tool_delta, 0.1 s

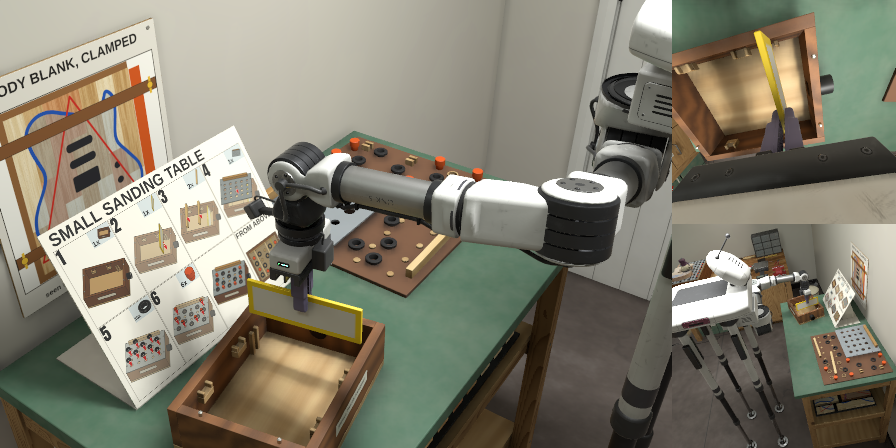R -52 756 895, 0 100 -1, 39 1 92, 5. Base. Camera 1758, 0 57 82, 100 0 0

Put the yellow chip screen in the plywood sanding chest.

R500500502500500501495
